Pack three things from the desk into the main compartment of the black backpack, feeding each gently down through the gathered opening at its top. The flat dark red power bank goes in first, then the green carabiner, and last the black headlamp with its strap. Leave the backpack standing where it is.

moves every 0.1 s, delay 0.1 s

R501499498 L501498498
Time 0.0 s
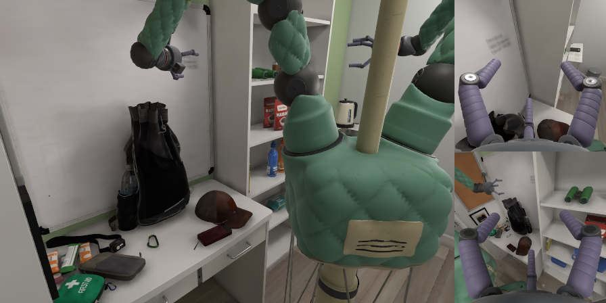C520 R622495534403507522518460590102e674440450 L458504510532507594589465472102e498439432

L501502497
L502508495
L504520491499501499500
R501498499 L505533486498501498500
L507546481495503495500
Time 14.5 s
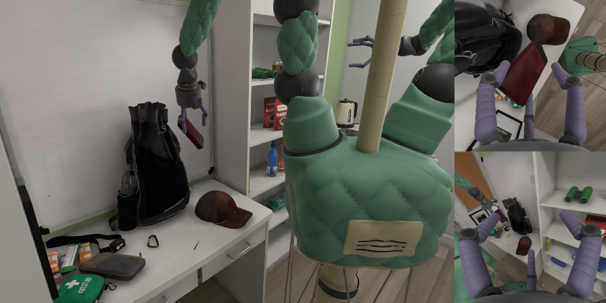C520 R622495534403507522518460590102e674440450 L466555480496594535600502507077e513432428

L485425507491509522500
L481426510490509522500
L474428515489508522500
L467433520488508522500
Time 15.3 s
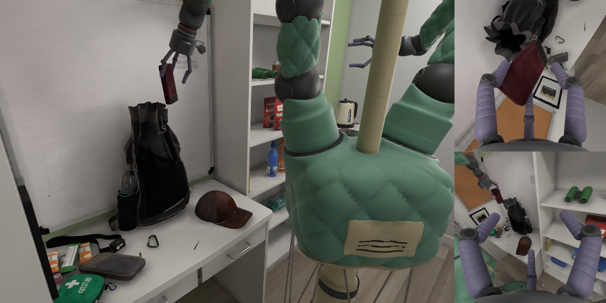C520 R622495534403507522518460590102e674440450 L446514493456589515587546480077e520428418

L445498542496503507500
L451504537
L464508527
L477509516
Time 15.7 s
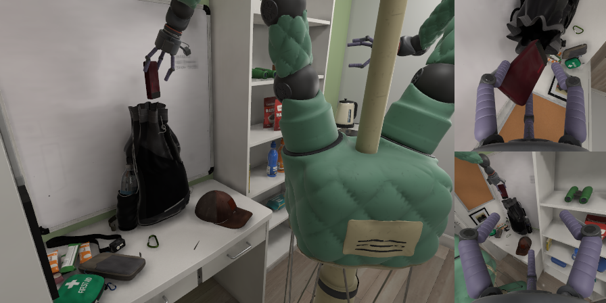C520 R622495535403507522518460590102e674440449 L429515507452587513584550476077e508432433

L489507507501500501500
hold
hold
L501498499
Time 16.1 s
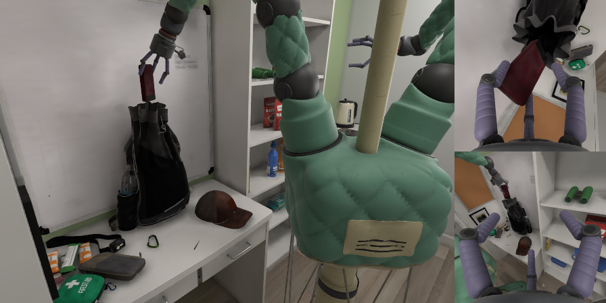C520 R622495534403507522518460590102e674440449 L426517509452586513583550477077e506433436

hold
hold
hold
hold
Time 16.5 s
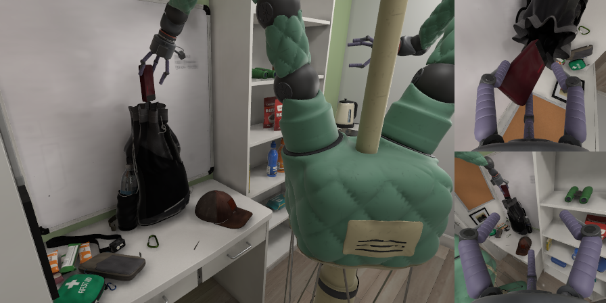C520 R622495534403507522518460590102e674440449 L426517509452587513583550477077e506434436

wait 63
L499501501
L497506503
L495517505
L494527506
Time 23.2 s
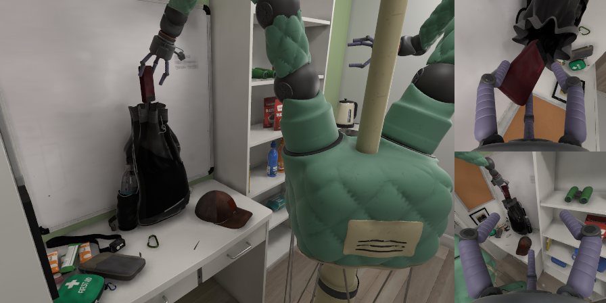C520 R622495534403507522518460590102e674440449 L425519510452587513583550477077e505434437

L496537504
L499543502
L500545499
L501546498
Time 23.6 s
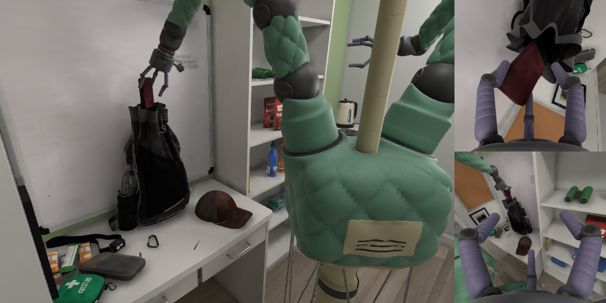C520 R622495534403507522518460590102e674440449 L423531512452586513583550477077e501437441

L500545498
L499544499
L499541500
L498538500
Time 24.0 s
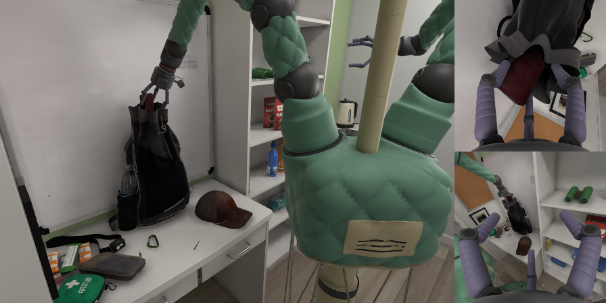C520 R622495534403507522518460590102e674440449 L423547512452587513583550477077e496442446

L499530499
L500522498500500500511
hold
hold
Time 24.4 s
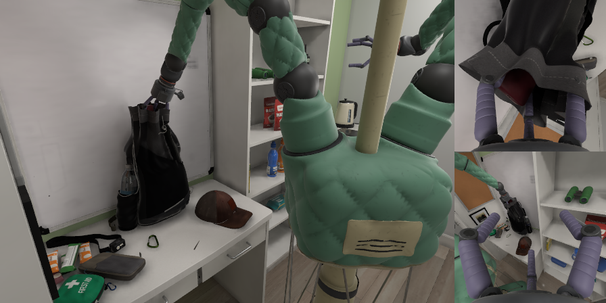C520 R622495534403507522517460590102e674440449 L422558512452587513583550477077e492447451

L501499499
hold
hold
hold
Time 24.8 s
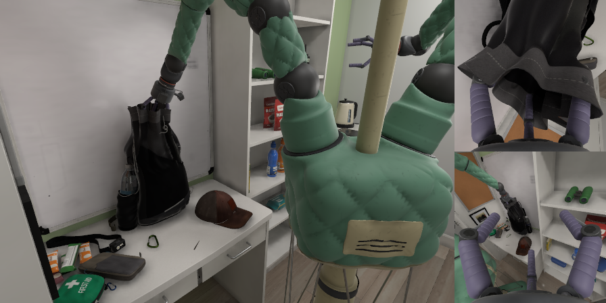C520 R622495534403507522518460590102e674440449 L422558512452586513583550477088e492448451

hold
hold
L502498498
hold
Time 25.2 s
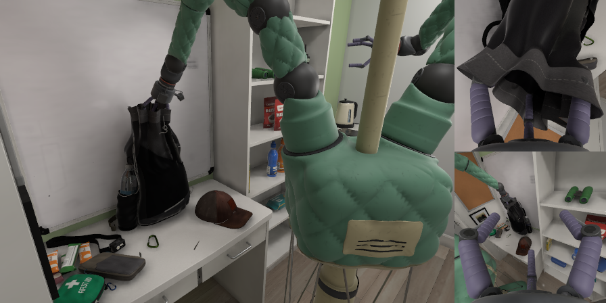C520 R622495534403507522518460590102e674440449 L422558512452587513583550477088e492448451

hold
hold
hold
hold
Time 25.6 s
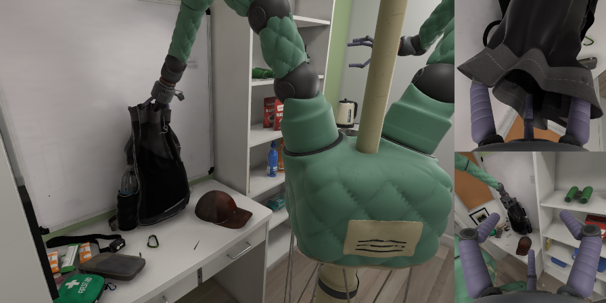C520 R622495534403507522518460590102e674440449 L422558512452587513583550477088e492448451

hold
hold
hold
hold
L502492499
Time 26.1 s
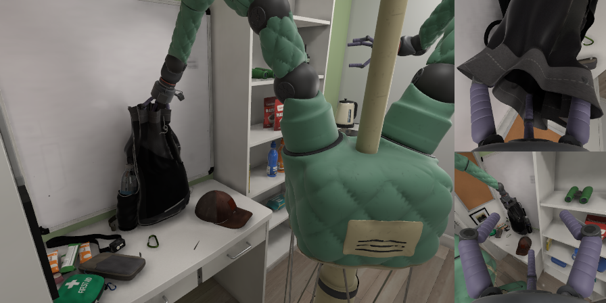C520 R622495534403507522518460590102e674440449 L422558512452587513583550477088e492448451

L503484498
L506470497
L508457496
L510446496
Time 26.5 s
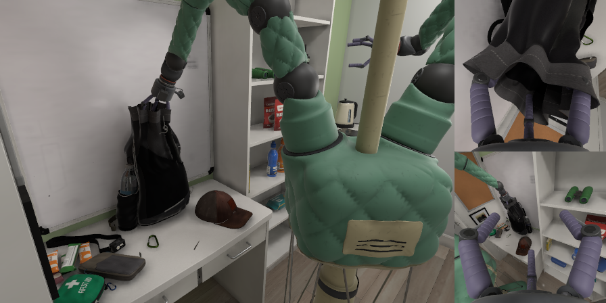C520 R622495534403507522517460590102e674440449 L423553511452587513583550477088e495445448

L511442494
L511442486
L510447475500500500460
L509460457501500499460
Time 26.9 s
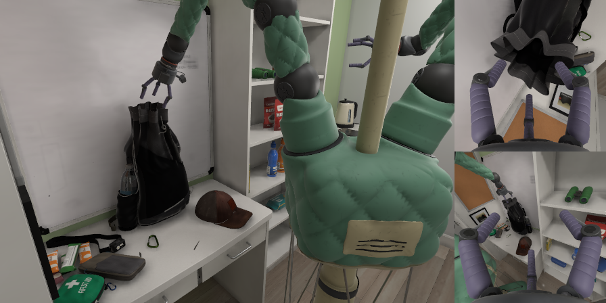C520 R622495534403507522518460590102e674440449 L425538510451586513583551477088e500439442

L506473442501499499460
L505485431502499498500
L504491427503499497460
L505496427504499496460
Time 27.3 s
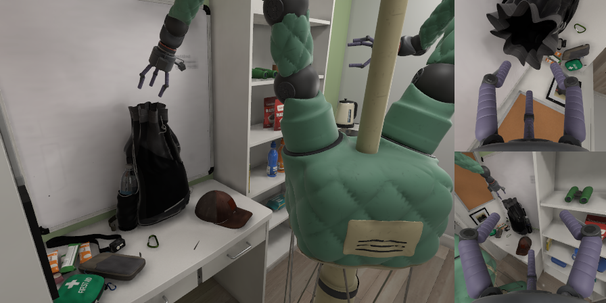C520 R622495534403507522517460590102e674440450 L428527495452587515584550477065e510432430

L504501428504498495500
L504511431504498495500
L503522436504498495500
L503537446504499496500
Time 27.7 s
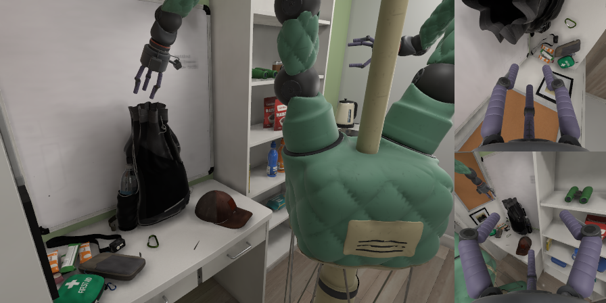C520 R622495534403507522518460590102e674440450 L429528472456588518586547481043e520428424

L501550456504499496500
L501561470504498496500e463512511
L500567481504498495500e454521512
L500570491504498495500e451528510
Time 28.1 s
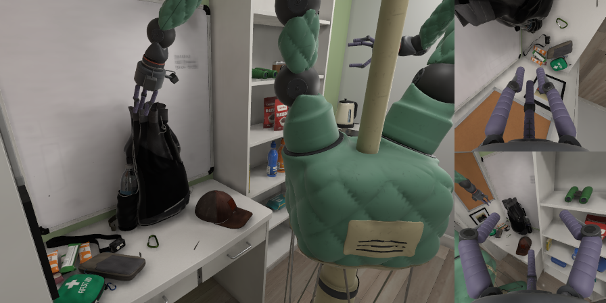C520 R622495534403507522518460590102e674440450 L430545456461589523589543485025e513431428

L500572498504498496500
L501572502504498496500
L501571504504498496500
L501570505505499496500
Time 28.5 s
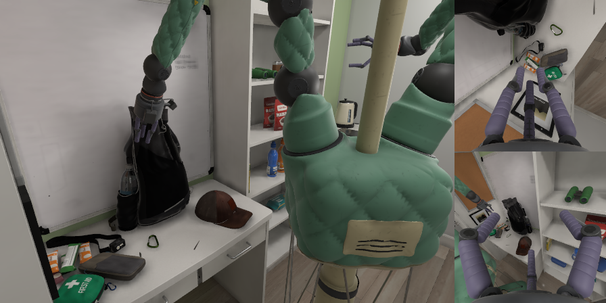C520 R622495534403507522517460590102e674440450 L429568456466590526592538489025e498444430

L501570505505499496500
L501571506505499496500
L501571506504499495500
L501571506504499495500
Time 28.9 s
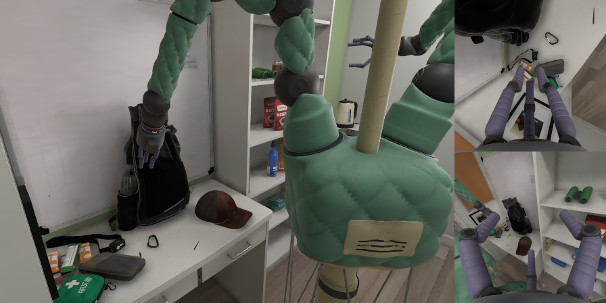C520 R622495534403507522518460590102e674440450 L429592457470591530594534492025e489463431

L501570506504498495500
L500570506505498496500
L500570506505498496500
L500570506505499496500
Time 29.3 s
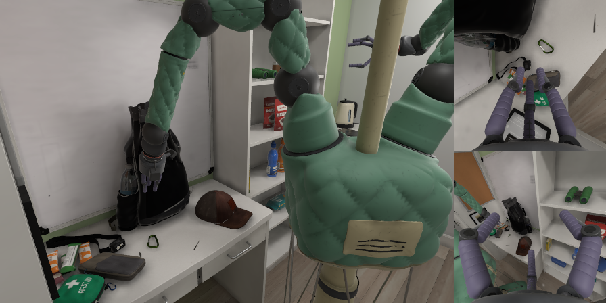C520 R622495534403507522518460590102e674440450 L429612459475591532596529495025e482478432

L500570507504499496500
L500570507504499496500
L500570507503499497500
L500565506502499498500
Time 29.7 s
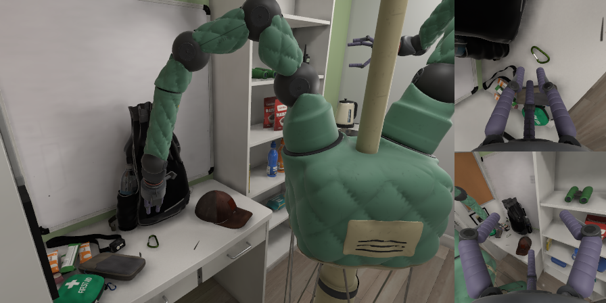C520 R622495534403507522518460590102e674440450 L429636461479591536597524497025e475500433

L500558506
L500544505
L500531504
L499517503
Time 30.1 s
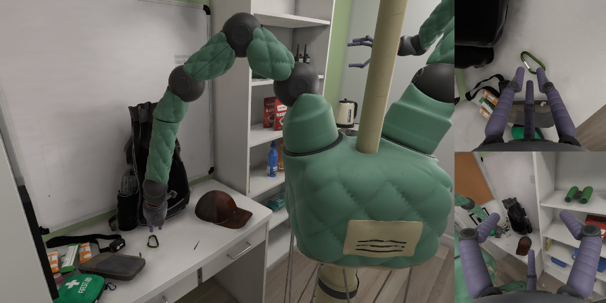C520 R622495534403507522517460590102e674440450 L429656462481591537598521499025e472519434

hold
L500501500
hold
hold
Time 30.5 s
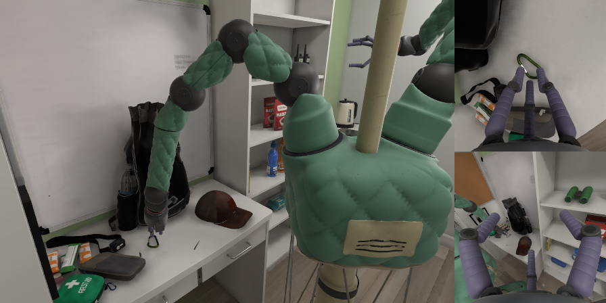C520 R622495534403507522518460590102e674440450 L429661463480591537598522498025e472524435

hold
L500502501
L500507502
L499515504501499500500
L498521505
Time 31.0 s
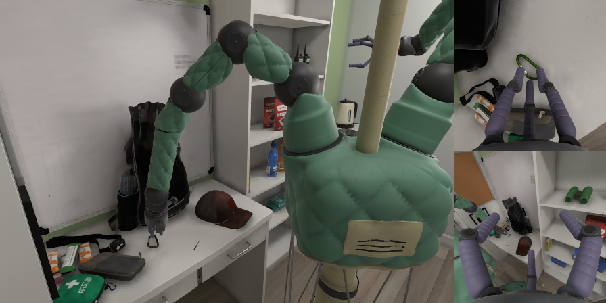C520 R622495534403507522518460590102e674440450 L428662464480591537598522498025e472525435

L498524505
L498522504
L499518503500500500500
L500514501
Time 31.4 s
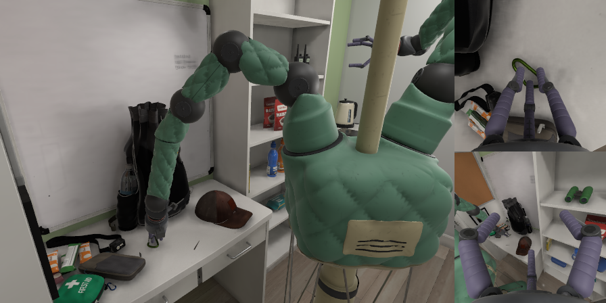C520 R622495534403507522517460590102e674440450 L427670465480590538598521499025e471533436

L501508500
hold
L501500500
hold
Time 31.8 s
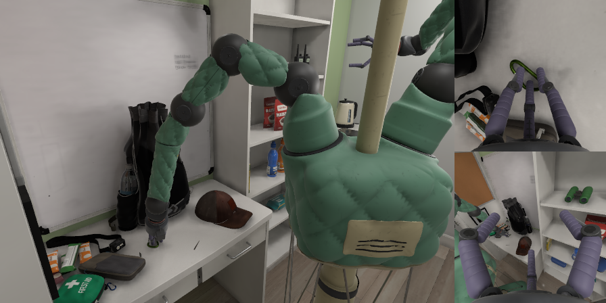C520 R622495534403507522518460590102e674440450 L427672466480590538598521499025e471536436

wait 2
L501498499
L501499499
L502500499
L502501499500500500475
L502502499
hold
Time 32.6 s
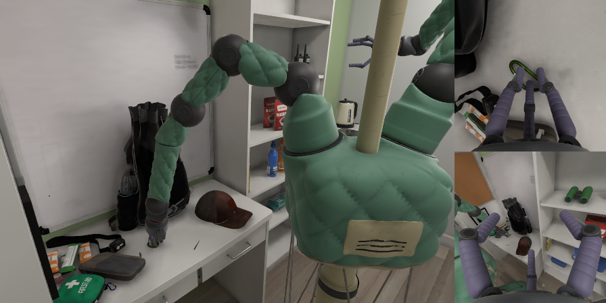C520 R622495534403507522518460590102e674440450 L427672466480590538598522499025e471536436

L502503499
hold
hold
hold
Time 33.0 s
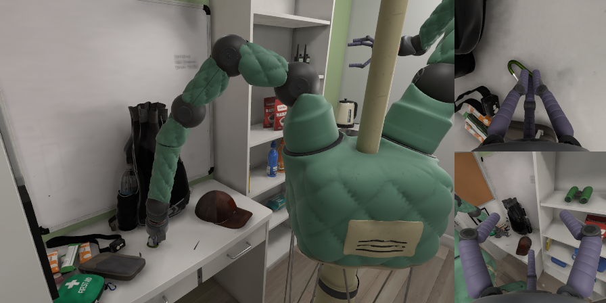C520 R622495534403507522518460590102e674440450 L428673466480590538598522500009e471536436

L501501500
L501498500
L501493500
L501483500
L500471500
L501466499
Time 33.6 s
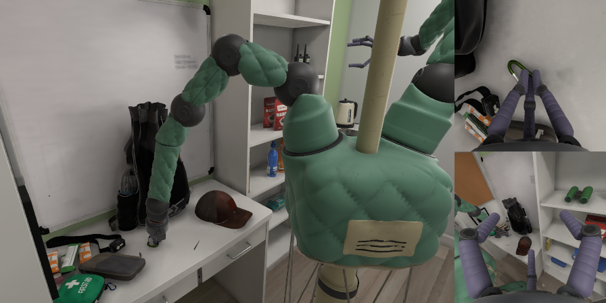C520 R621495534403507522517460590102e674440450 L428671466480591538598521500009e471535436

L501469499
L502478499
L501487499
hold
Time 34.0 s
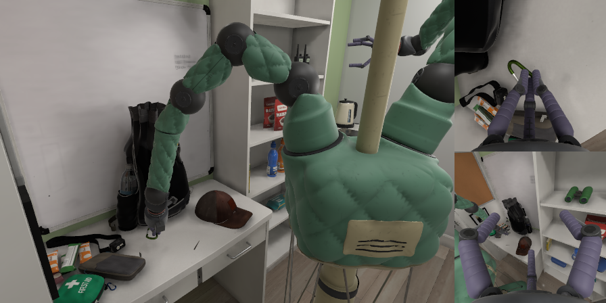C520 R622495534403507522518460590102e674440450 L428662466480591538598522500009e471526436

hold
hold
hold
hold
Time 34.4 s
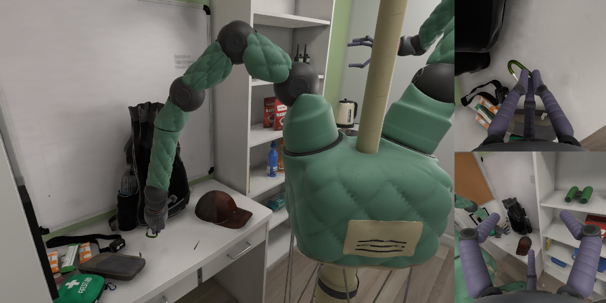C520 R622495534403507522517460590102e674440450 L428661466481591538598521499009e471524436

L500491499
L500483500
L500468500500499500500
L501455500
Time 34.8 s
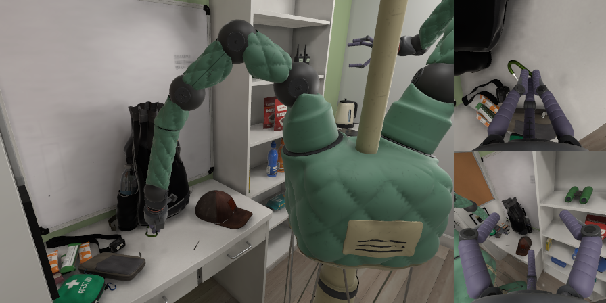C520 R622495534403507522518460590102e674440450 L427659466480590538598521500009e471523436

L501441499499499500500
L501432499499499500500
L501427499498498500500
L501425500498498500500
